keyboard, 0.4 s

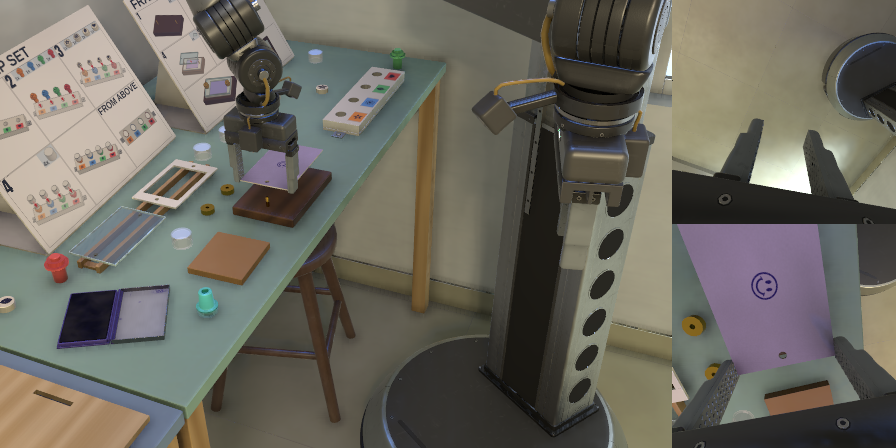R -138 705 1149, 0 100 0, 92 0 -39, 91. L 203 430 585, 0 100 0, 18 0 98, 40. Base. Camera 781, -1 57 82, 100 3 0

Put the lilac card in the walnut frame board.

R> a1 f25 x10
